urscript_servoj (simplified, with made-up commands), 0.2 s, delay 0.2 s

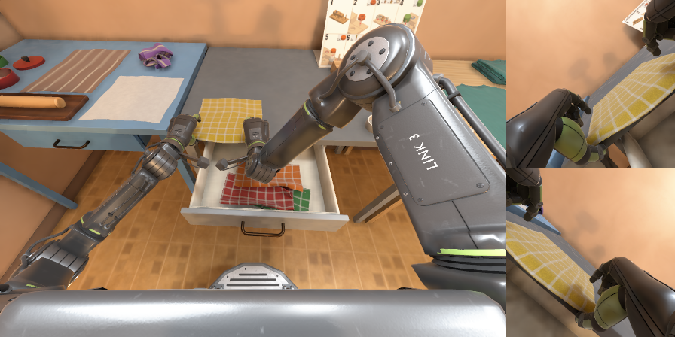R joints 106 -6 -146 101 -164 80 -38, 572 6 853, 67 -2 -74, 74 12 67, 37, tips 15 11 125, 15 83 126, 6 43 74, -10 40 66, -21 39 60. L joints 21 39 -34 112 -9 -41 49, 580 196 857, 67 -3 -74, -73 17 -66, 38, tips 15 -10 124, 15 -83 125, 6 -44 74, -10 -41 66, -21 -39 60. Torso joints 350. Base. Head 0 54. Camera 95 2 1308, 58 0 -81, 0 -100 0
right: servoj([1.8441, -0.0979, -2.5515, 1.7581, -2.8592, 1.3892, -0.6617])
right: rq_move(156)
right: set_thumb([0.015, 0.011, 0.125])
right: set_index([0.015, 0.083, 0.126])
right: set_middle([0.006, 0.043, 0.074])
right: set_ring([-0.010, 0.040, 0.066])
right: set_little([-0.021, 0.039, 0.060])
left: servoj([0.3751, 0.6878, -0.5982, 1.9476, -0.1617, -0.7225, 0.8471])
left: rq_move(153)
left: set_thumb([0.015, -0.010, 0.124])
left: set_index([0.015, -0.083, 0.125])
left: set_middle([0.006, -0.044, 0.074])
left: set_ring([-0.010, -0.041, 0.066])
left: set_little([-0.021, -0.039, 0.060])
set_torso([0.350])
set_base([0.000, 0.000, 0.0000])
set_head([-0.0015, 0.9508])

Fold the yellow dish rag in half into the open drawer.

right: servoj([1.8498, -0.0805, -2.5314, 1.7778, -2.8631, 1.4000, -0.6813])
right: rq_move(155)
right: set_middle([0.006, 0.043, 0.075])
left: servoj([0.3779, 0.6906, -0.5986, 1.9546, -0.1560, -0.7288, 0.8451])
left: set_little([-0.021, -0.038, 0.059])
set_base([0.000, 0.000, -0.0002])
set_head([0.0007, 0.9501])
